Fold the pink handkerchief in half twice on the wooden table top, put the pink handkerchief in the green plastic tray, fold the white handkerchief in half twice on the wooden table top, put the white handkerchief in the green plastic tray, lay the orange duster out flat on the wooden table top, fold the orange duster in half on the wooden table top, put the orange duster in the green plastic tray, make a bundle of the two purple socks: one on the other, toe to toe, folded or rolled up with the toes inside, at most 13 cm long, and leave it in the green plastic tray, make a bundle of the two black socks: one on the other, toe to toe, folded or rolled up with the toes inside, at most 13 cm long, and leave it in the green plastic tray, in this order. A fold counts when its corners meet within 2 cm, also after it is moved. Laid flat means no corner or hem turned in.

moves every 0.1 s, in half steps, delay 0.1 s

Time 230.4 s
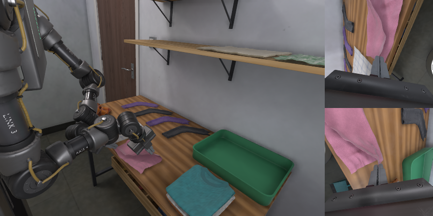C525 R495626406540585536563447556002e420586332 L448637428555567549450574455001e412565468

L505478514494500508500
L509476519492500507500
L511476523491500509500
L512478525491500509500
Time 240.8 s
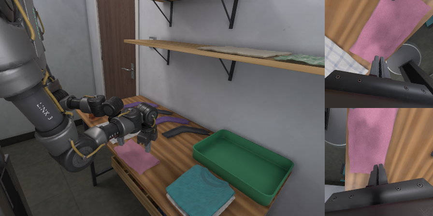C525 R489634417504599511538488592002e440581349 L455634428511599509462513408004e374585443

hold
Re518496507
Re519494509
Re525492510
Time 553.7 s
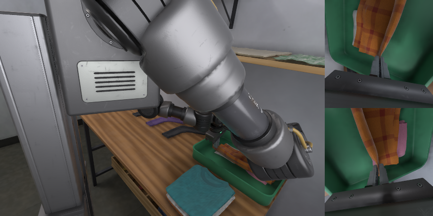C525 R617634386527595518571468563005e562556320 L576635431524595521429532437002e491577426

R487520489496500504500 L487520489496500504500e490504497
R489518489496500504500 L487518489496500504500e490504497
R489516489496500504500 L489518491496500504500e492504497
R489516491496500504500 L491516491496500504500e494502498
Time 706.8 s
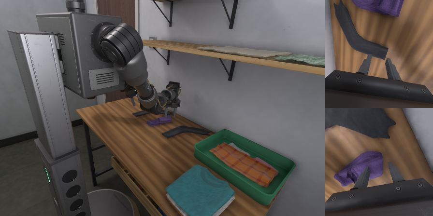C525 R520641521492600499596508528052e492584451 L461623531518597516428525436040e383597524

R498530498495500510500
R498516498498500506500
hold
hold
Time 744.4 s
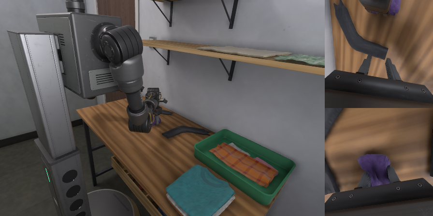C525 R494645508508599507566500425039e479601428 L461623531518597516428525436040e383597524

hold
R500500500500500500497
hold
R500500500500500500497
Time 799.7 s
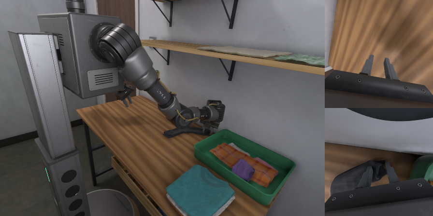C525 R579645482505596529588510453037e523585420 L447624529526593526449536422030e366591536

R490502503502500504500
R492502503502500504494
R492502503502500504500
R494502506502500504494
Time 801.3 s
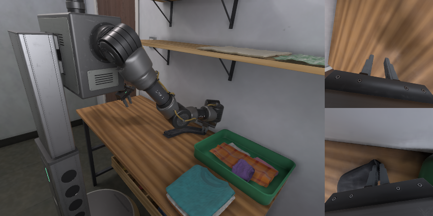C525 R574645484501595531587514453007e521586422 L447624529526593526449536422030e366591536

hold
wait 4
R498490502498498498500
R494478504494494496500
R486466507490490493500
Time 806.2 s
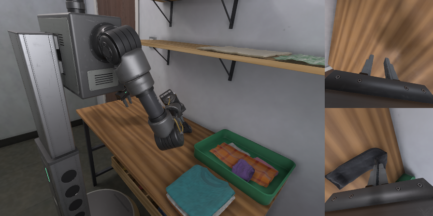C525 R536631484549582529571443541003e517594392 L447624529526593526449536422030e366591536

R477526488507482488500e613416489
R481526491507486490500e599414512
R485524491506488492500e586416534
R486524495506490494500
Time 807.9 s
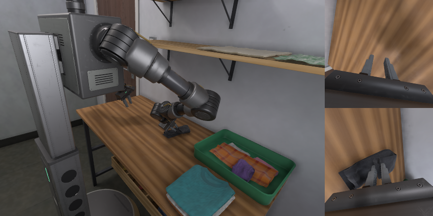C525 R528640480553573542557432546011e546566404 L447624529526593526449536422030e366591536

hold
R500498500
hold
hold
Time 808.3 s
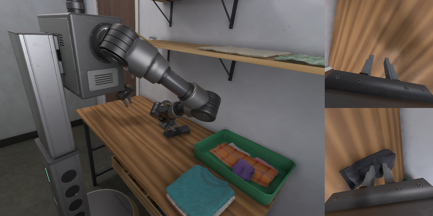C525 R528638480553573542557432546022e546566403 L447624529526593526449536422030e366591536

hold
hold
R491500491500498504500
R479500485499496508500
R475498478499494512497
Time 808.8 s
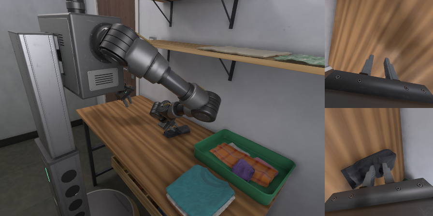C525 R527638479552574543558433546022e546566403 L447624529526593526449536422030e366591536

R477492483501494512510
R482486493501496512506
R494480500499500510500
R498476504497502508500e432576436
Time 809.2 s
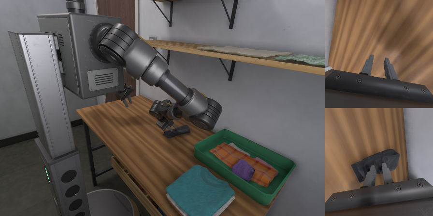C525 R523636477543579544562439548028e541574390 L447624529526593526449536422030e366591536

R502474504498502506500e415580448
R508472505500502506510e398584461
R514476505498504506500e369596480
R522478505498506506500e349592504
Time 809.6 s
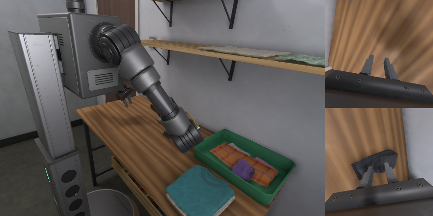C525 R523632477540581542565442549038e526587382 L447624529526593526449536422030e366591536

R522480505496508506500e344580532
R522482505496508506500e360556551
R520482507495506508500e386538565
R527482514491510511508e398522594
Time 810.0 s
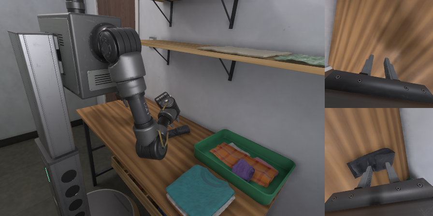C525 R527629478537585538570447548038e495604387 L447624529526593526449536422030e366591536

R539482523487516517500e422504629
R544484531483522523515
R546484535483522523500
R546486533485518521505
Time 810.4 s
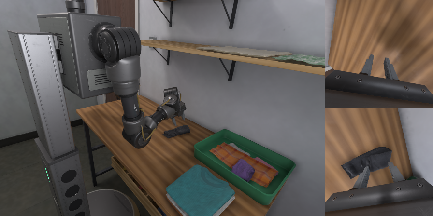C525 R534627481529592526581462544053e477606409 L447624529526593526449536422030e366591536

R544488527487516517500
R537492522489514513503
R531494522491512511500
R523496516494508508500
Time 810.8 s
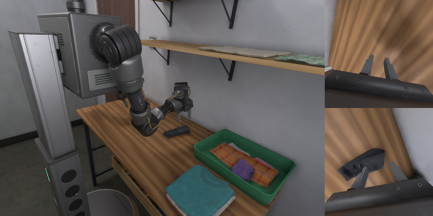C525 R542625487520597515589476538062e484600425 L447624529526593526449536422030e366591536

R511498509
hold
hold
hold
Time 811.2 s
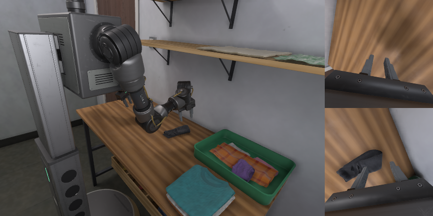C525 R544625488518598512591479536062e488598429 L447624529526593526449536422030e366591536

R506508500498504506497
R514520501495508512494
R520532503493512518500
R520540501491512521496
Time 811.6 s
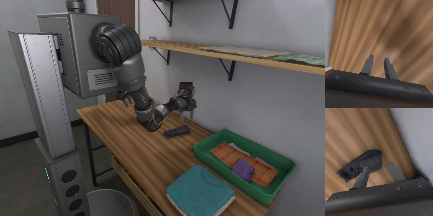C525 R546628489513599510593485533056e490597430 L447624529526593526449536422030e366591536

R516546501490512523500
R508552501488512523500
R502552498489508521500
R500546498491504519500
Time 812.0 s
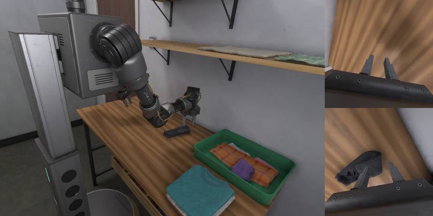C525 R548638489497600502597502526052e497593434 L447624529526593526449536422030e366591536

R498538500493500514500
R498530500495500510500
R500516500498500506500
hold
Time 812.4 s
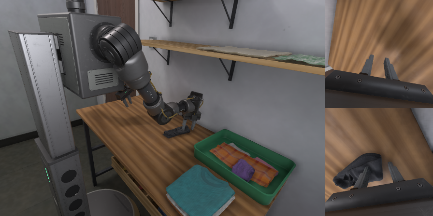C525 R548645489488599497596513525051e502590436 L447624529526593526449536422030e366591536

hold
hold
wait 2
R498504498500500500493
hold
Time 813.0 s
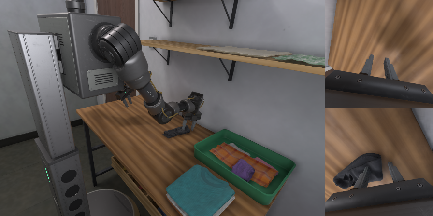C525 R548645489487599497596513525051e503589436 L447624529526593526449536422030e366591536

R494504498498500504490
R494504498
R492504497500498504494
R492504497500498506500
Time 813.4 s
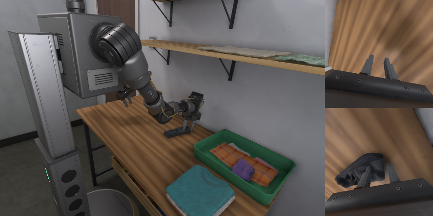C525 R547645488485599496596515524034e503589436 L447624529526593526449536422030e366591536

R492504497498500506495
R492504497497500508500
R492504497497500508494
R490504497497500508500
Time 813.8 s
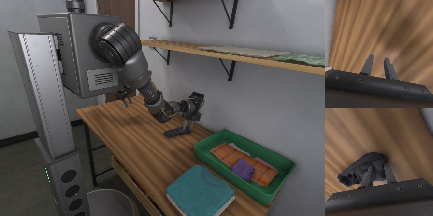C525 R546645488480598495595520525024e503588437 L447624529526593526449536422030e366591536

R490502497498500506495
R490502497
R492502497500500502494
R492502497
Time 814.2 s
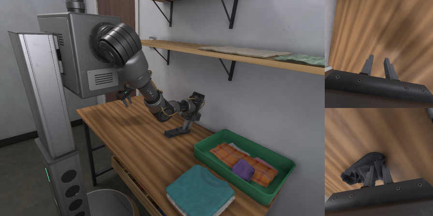C525 R545645488477597494594524524014e503588439 L447624529526593526449536422030e366591536

R494502498
hold
hold
R496504498500500500493
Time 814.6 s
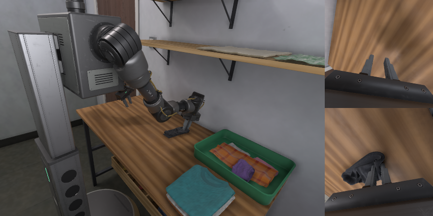C525 R544645488476597494594524524013e502588439 L447624529526593526449536422030e366591536

R496504498500500500493
R498504498
hold
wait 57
Re494506494
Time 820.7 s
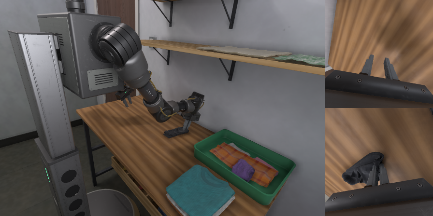C525 R544645488476597494594524524007e502588439 L447624529526593526449536422030e366591536

hold
Re493510490
hold
hold
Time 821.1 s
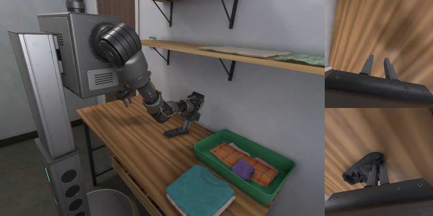C525 R544645488476597494594525524007e501589438 L447624529526593526449536422030e366591536

hold
R500502498e501506492
R498494500502498496500e497510486
R496484500506496492500
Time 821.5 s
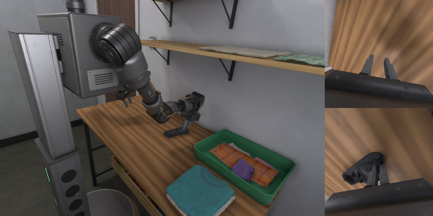C525 R544644488476597494594525524007e501590437 L447624529526593526449536422030e366591536

R496476500509494489500
R496472500509494489500
R494472500509494487500
R494472500511494485500
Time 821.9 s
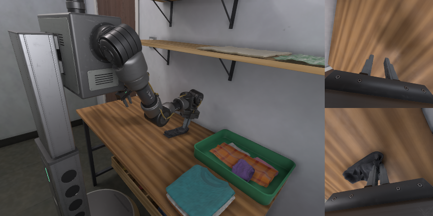C525 R543640488483598498594517528007e498593433 L447624529526593526449536422030e366591536

R492474495513494483500
R490472495515492479500
R486474493518490475500
R485476491518490473500
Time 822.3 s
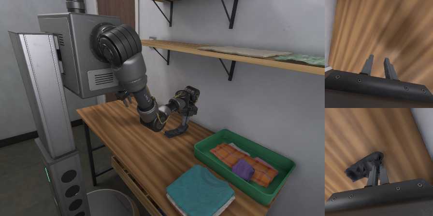C525 R541634487497600508594500534007e492599425 L447624529526593526449536422030e366591536

R481480489518486473500
R477484486518484473500
R473488484520482473500
R469490482520482471500
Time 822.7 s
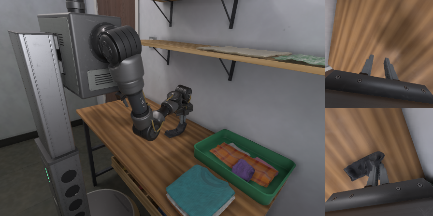C525 R538630485512597520589480541007e486603416 L447624529526593526449536422030e366591536

R467496480520480471500
R465502480518480471500
R465510480516480473500
R463516480516482473500
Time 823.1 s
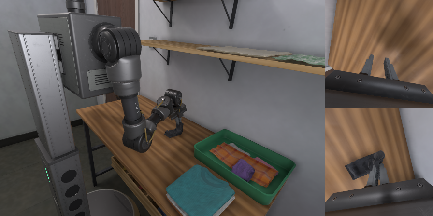C525 R531629481527590535577458548007e479607399 L447624529526593526449536422030e366591536

R465522482514484477500
R469526482511488481500e615462401
R475526484509490483500e602460438
R477526484507492486500e566470466
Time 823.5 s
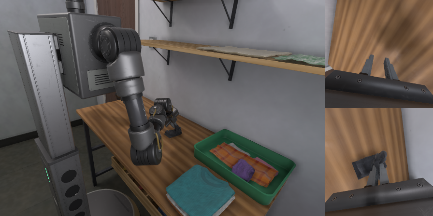C525 R524633477537580546563441551007e494603376 L447624529526593526449536422030e366591536

R477520484507494490500
R479514485504496494500
R481510485504496496500
R483506487504496498500
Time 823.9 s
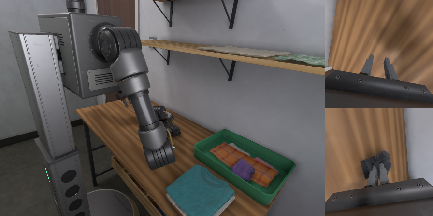C525 R519638474541575552556434551007e501599370 L447624529526593526449536422030e366591536

R489504491
hold
hold
hold
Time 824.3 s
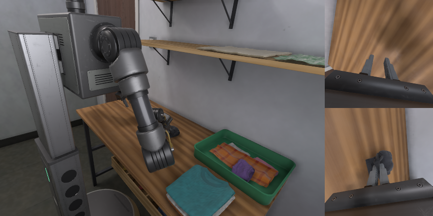C525 R517638472540574554555433550007e501599368 L447624529526593526449536422030e366591536

R500500500500500500509
R498498498500500500519
R496496496
R496494496
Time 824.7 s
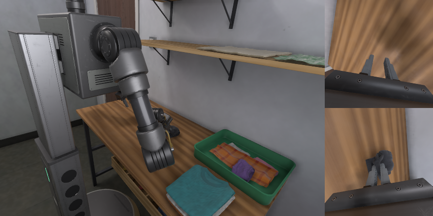C525 R517638472540574554555433550017e501599368 L447624529526593526449536422030e366591536

hold
R498498500
hold
hold
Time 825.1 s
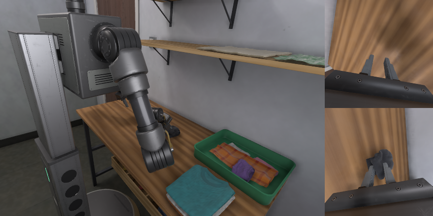C525 R517637472540574554555433550026e500599368 L447624529526593526449536422030e366591536

hold
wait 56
R493498492498500502500
R483494483496500504500
R479492481494500506500
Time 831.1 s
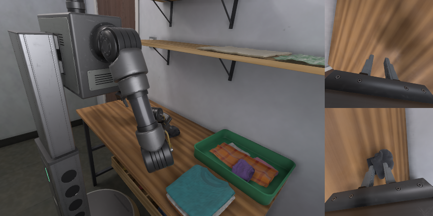C525 R516637471540575553556434551026e500599368 L447624529526593526449536422030e366591536

R483490485494500508503
R491484491493504510500
R498480496493508512504e519502521
R498474500495510516500e552490537
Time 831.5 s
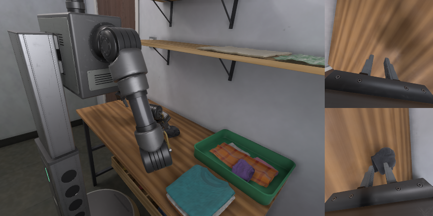C525 R513634468536580549561441552033e500599370 L447624529526593526449536422030e366591536

R500472502495514518506e597468550
R500476504497518516500e632442561
R504482500497524512507e633430559
R506488500497528510500e599438550
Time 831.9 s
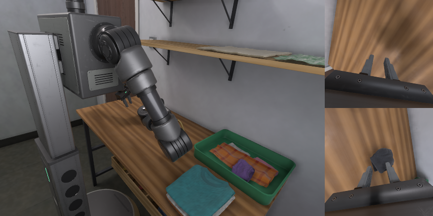C525 R513630468532584544571448547045e516593377 L447624529526593526449536422030e366591536

R506488502499532510507e559458546
R506488506499534510500e535476542
R507488508501534510509e518488539
R511490511501536512500e508496539
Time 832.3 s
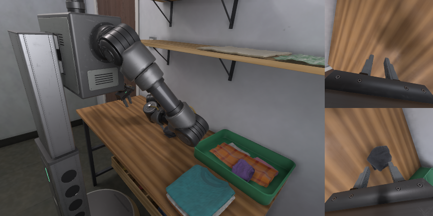C525 R514627469535586536583453530059e531583387 L447624529526593526449536422030e366591536

R513492511501536512500e498502532
R507496508499524508500e485512509
Re475522486
Re468526472
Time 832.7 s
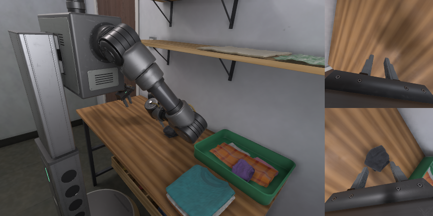C525 R516626471536589529591459512062e531584392 L447624529526593526449536422030e366591536

Re466528470
Re464526472
R502500502500506500508e469522484
R508498506502520506500
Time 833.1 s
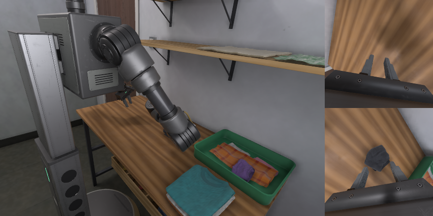C525 R516626471536589529591459512062e524589387 L447624529526593526449536422030e366591536

R509498509503534510514
R509498509507538512500
R509500509511538511507
R510500507515536513500
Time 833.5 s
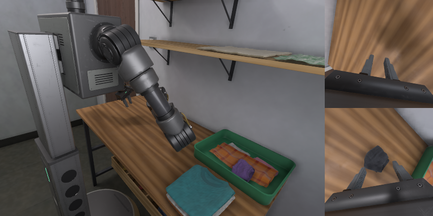C525 R518626473536590524593467487083e520592390 L447624529526593526449536422030e366591536

R508500506515534513505
R506500504513532511500
R506500506513532509506
R508500506513530511500
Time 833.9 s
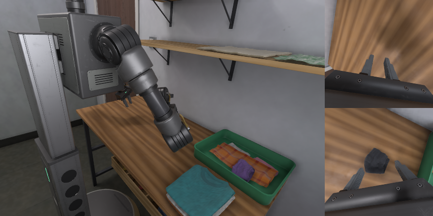C525 R519626474534591524591476465094e518593390 L447624529526593526449536422030e366591536

R508502506511528511504
R506502504511526509500
R504502502509524509504
R504500502509524509500
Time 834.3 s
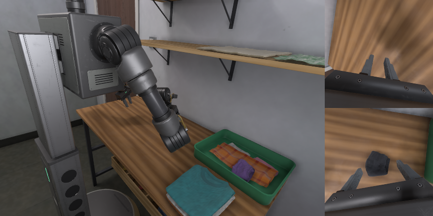C525 R521626475532591526583486446102e517594391 L447624529526593526449536422030e366591536

R504500502508522506503
R504502504508520506500
R502502502508516506500
R500502502508516506500
